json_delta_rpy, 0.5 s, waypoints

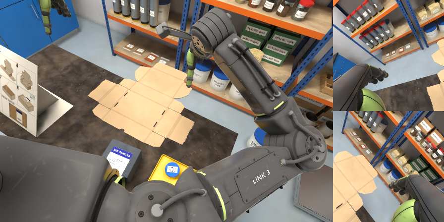R 477 -246 311, 0 0 -100, 100 0 0, 96, tips 15 -12 123, 21 106 124, 4 106 125, -13 107 122, -28 104 102. L 549 220 354, 0 0 -100, -100 0 0, 96, tips 15 12 123, 21 -106 124, 4 -106 125, -13 -107 122, -28 -104 102. Base. Camera 18 -221 702, 59 5 -81, 18 -98 7

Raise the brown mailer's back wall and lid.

{"right": {"position": {"x": -2.9, "y": 2.8, "z": 2.0}, "rotation": {"roll": -0.1, "pitch": -0.2, "yaw": 0.0}}, "left": {"position": {"x": -3.0, "y": 2.8, "z": 0.9}, "rotation": {"roll": -0.1, "pitch": -0.1, "yaw": 0.0}, "thumb": {"thumb_x": -0.2, "thumb_y": 0.0, "thumb_z": 0.0}}, "base": {"forward": 6.1, "left": -6.8, "turn_left": 0.9}}
